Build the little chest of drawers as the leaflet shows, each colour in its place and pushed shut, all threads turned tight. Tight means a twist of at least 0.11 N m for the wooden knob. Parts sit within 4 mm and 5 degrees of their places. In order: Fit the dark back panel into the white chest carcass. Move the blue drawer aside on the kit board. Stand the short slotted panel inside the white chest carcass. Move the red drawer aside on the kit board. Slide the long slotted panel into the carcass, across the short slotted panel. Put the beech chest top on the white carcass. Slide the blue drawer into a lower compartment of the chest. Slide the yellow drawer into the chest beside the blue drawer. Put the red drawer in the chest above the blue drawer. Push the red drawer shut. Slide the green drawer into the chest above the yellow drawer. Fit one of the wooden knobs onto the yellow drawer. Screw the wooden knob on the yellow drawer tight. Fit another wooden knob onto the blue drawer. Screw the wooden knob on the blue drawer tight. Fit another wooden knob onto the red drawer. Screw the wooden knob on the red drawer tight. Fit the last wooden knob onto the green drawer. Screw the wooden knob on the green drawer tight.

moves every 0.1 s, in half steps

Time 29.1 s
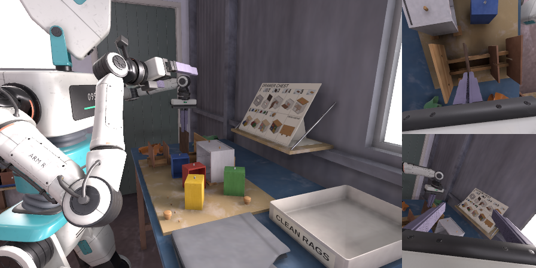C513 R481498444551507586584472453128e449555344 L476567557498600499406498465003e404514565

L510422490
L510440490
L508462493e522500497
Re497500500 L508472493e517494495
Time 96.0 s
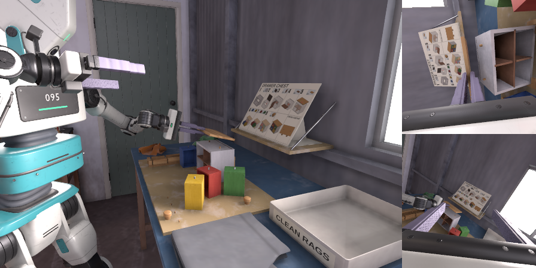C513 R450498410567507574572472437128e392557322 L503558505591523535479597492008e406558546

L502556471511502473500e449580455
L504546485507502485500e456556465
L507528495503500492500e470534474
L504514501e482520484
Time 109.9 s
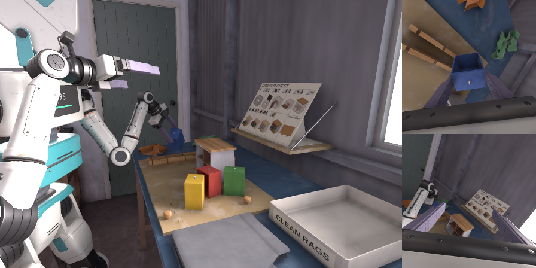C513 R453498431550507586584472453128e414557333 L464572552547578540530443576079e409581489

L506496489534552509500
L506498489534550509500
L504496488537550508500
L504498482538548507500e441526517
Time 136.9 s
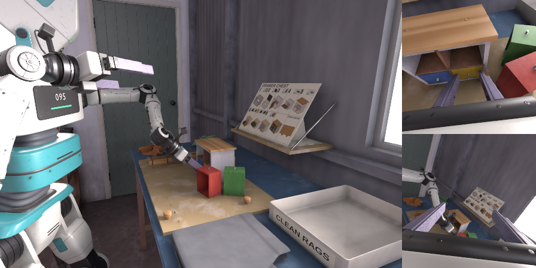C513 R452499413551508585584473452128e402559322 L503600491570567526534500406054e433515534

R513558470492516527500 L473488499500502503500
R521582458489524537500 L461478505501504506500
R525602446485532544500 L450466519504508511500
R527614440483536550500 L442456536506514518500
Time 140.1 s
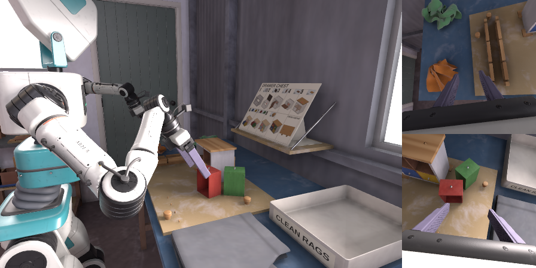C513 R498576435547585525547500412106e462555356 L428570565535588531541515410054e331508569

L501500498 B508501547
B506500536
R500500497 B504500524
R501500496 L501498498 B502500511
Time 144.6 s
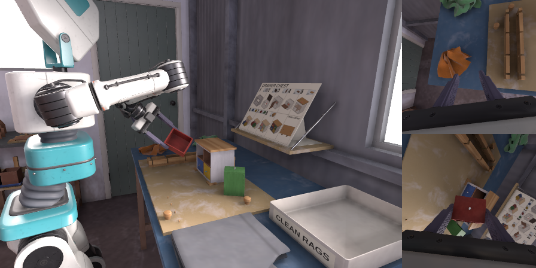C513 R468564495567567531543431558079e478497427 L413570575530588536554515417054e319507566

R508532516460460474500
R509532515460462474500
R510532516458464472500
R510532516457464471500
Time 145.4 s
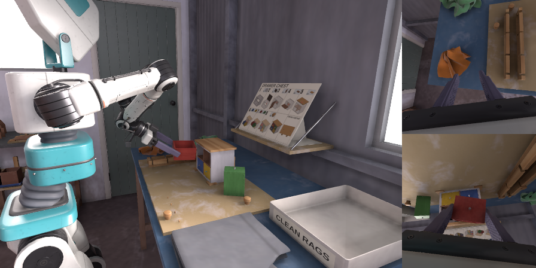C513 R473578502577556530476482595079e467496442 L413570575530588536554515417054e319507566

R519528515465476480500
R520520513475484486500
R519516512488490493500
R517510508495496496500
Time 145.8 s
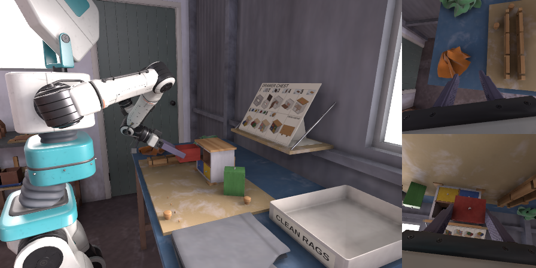C513 R477582505579553530465499594079e464497446 L413570575530588536554515417054e319507566

R512504504
R506500502500500500500
hold
hold
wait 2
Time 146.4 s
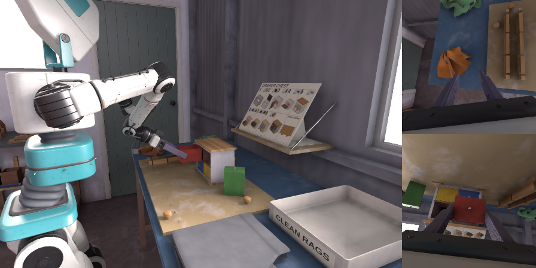C513 R478583506579553530465500594079e465498446 L413570575530588536554515417054e319507566

R506500499
R508500499501500498500
R509500502
R508500503
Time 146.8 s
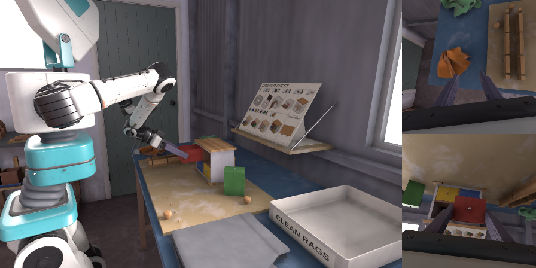C513 R480583506580553530465500594079e465498445 L413570575530588536554515417054e319507566

R510500503
R510498503
R510498503
R508498503
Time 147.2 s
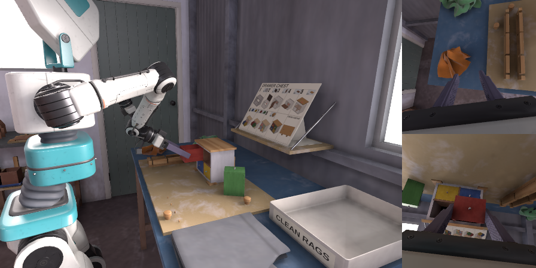C513 R482583507580553530465500594079e466498444 L413570575530588536554515417054e319507566

R503500502
hold
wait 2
R506500502
R513500505
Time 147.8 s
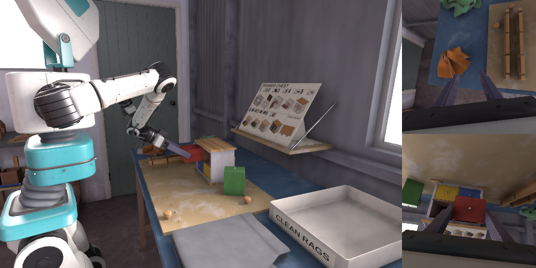C513 R483583507580552530465500594079e466498444 L413570575530588536554515417054e319507566

R528500509
R540498514
R544498515
R542498515
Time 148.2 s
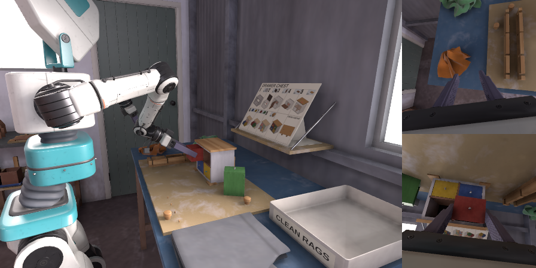C513 R491583510580553530465500594079e468498442 L413570575530588536554515417054e319507566

R531500512
R519500508500500500514
hold
R502500501
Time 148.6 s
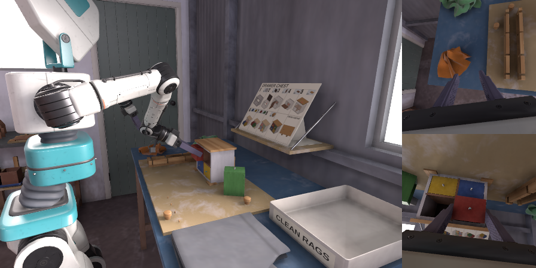C513 R495583512579553530465500594079e468498441 L413570575530588536554515417054e319507566

hold
hold
hold
hold
hold
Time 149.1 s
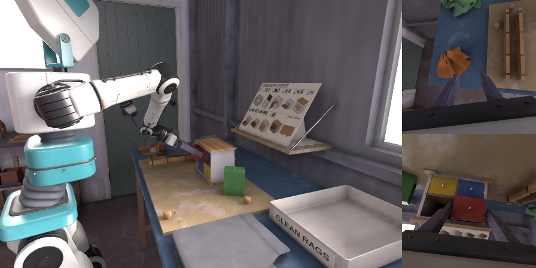C513 R495583512580553530465500594093e468498442 L413570575530588536554515417054e319507566

R485500493
R470500489
R464498487
R467498487
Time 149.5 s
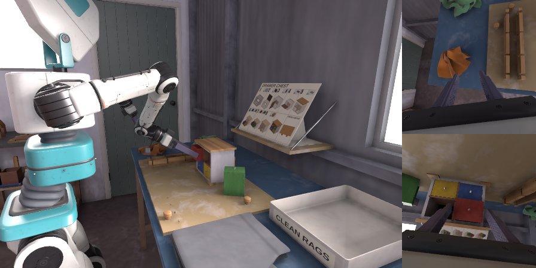C513 R489583509580553530465500594093e468498442 L413570575530588536554515417054e319507566

R481500492
R494502498
hold
R500500500500500500461
R500500500
hold
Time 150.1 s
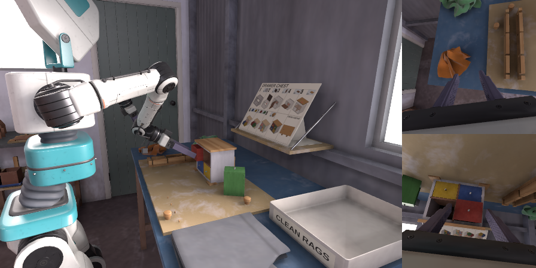C513 R488583509580553530465500594093e467498443 L413570575530588536554515417054e319507566

hold
hold
hold
hold
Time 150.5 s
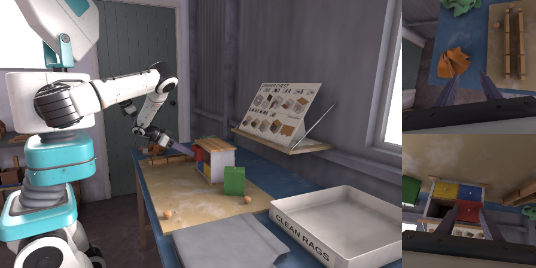C513 R488583509580553530465500594054e467498443 L413570575530588536554515417054e319507566

R506500502
R513500505
R524500509
R530500511
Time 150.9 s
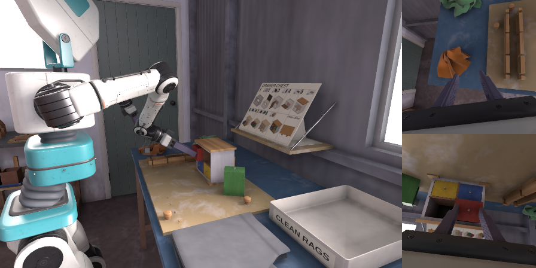C513 R490583510580553530465500594054e468498442 L413570575530588536554515417054e319507566

R530500511
R524500509
R516500505
R508500503
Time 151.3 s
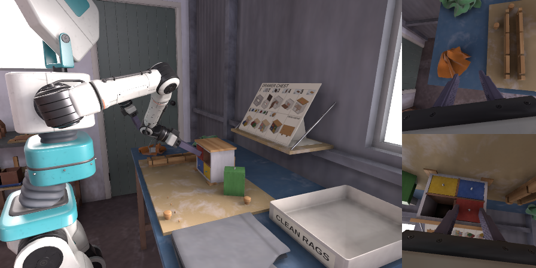C513 R496583512580553530465500594054e469498441 L413570575530588536554515417054e319507566

R503500502
hold
hold
R494498498 L510498490496496499540
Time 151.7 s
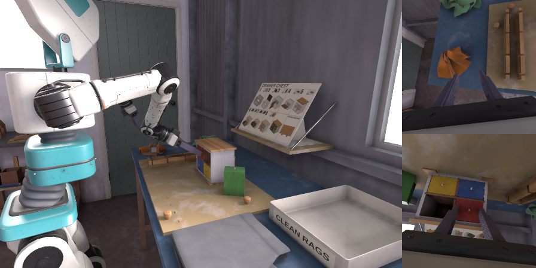C513 R496583512580553530465500594054e469498441 L413570575530588536554515417054e319507566

R485494493 L523498477491490498540
R480492484505504504500 L542496456481480498540
R478492473511510509500 L560494440472472496540
R486490459520518513500 L575492424467466497540
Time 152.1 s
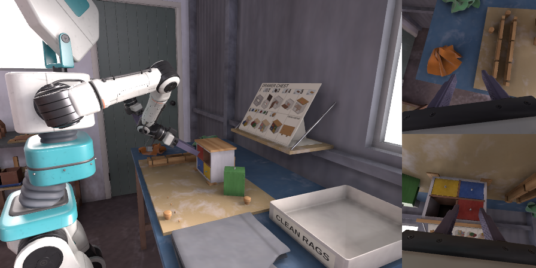C513 R492582509579554530468495595054e469497440 L422569566527592528566503425080e331501568

R495490448531524519500 L585490414464460497526e611454498
R507492439537530524500 L589488409462458500500e613460489
R515492436540536526500 L589488409462458500500e608474483
R518492435541538525500 L589490409462456503500
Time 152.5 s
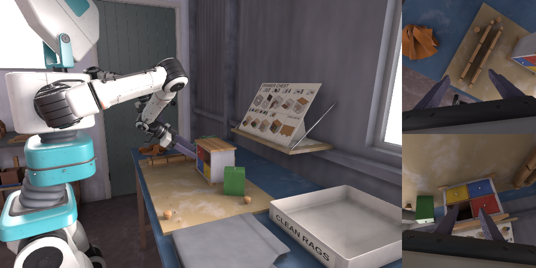C513 R493579496575560527493466594054e478496427 L441567547522597508586485451106e356493567

R518492435541538525500 L588488411465456506500
R518494435540540526500 L586488410465458508500e600496464
R518492435540542526500 L586488410466458511500
R516492434539542525500 L586486413467456513500
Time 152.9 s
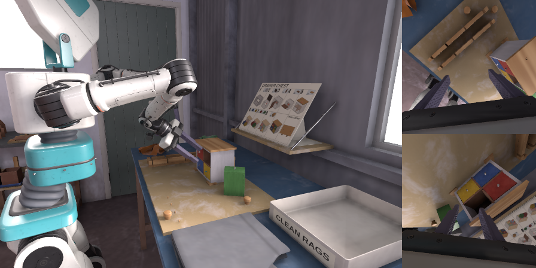C513 R497578483571566525525443578054e485499408 L458564529516598491597483482106e380492559

R518492435537542524500 L585488414468456515500e593514443
R518492435537544524500 L579488422472462516500
R516492434537544524500 L569488432477468513500
R515492436536544523500e495510412 L547492453484476508500
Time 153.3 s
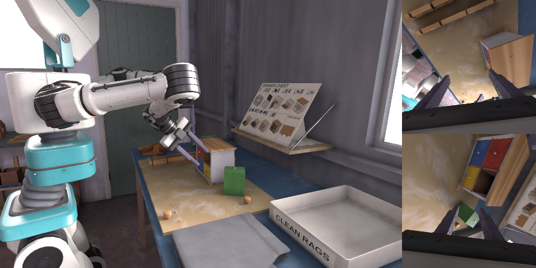C513 R501576467565573523562432541054e487502387 L478561509509595471598497519106e399496546

R517492437533546523500 L528496474491486505500
R517490437533548523500 L513498490496494502500
R516494434533548523500
R516492434531550522500
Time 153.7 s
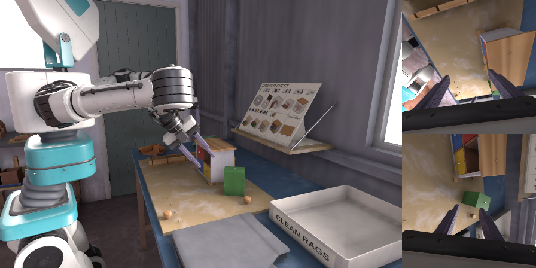C513 R505574452559579520580441497054e484505368 L482561505508594467597500525106e402497542

R516490434530550521500
R518490435528550519500 L502500501
R518492435528552519500
R518492435528552519500
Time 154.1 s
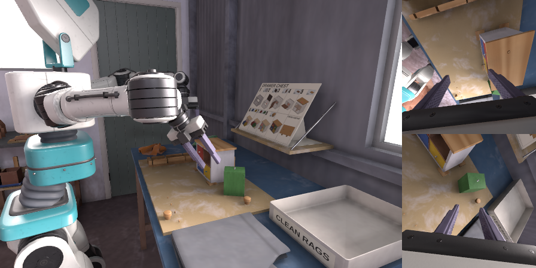C513 R509572438552584516579460453054e477509352 L482561505509594467597500525106e402497542

R517492437526552518500
R514492443522548517500
R512494449519540515500
R510494465513528510500
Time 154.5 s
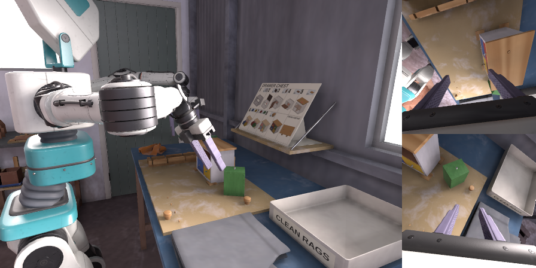C513 R512570425546588514560481422054e469511341 L482561505509594467597500525106e402497543

R506496479506518505500
hold
R501500498
R500500500500500500500
hold
B500500499
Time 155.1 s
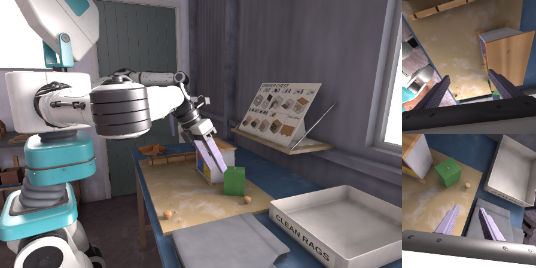C513 R513570422545588513554485417054e467512339 L482561505509594467597500525106e402497542

B505500491
B514500477
R501502498 B523499462
B530498449
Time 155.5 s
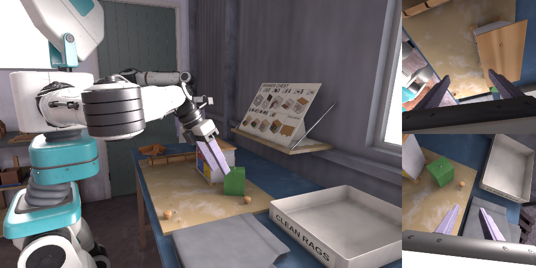C513 R516569415546588510548485414054e465512336 L491561501507594467598500519106e414497543

R502502497 L502500497 B536498439
B539498433
B540498432
B538498436
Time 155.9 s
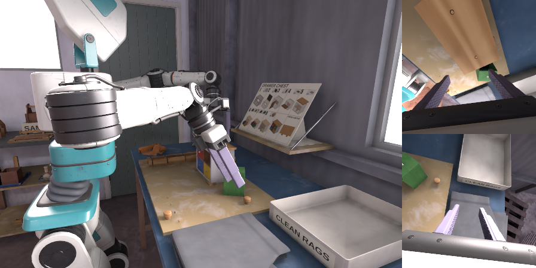C513 R523570397547588502533485407054e458512326 L513561485501594466600500501106e449497539

R498500499 B533498443
B527498454
B519499468
R500498503 L499500502 B509500484
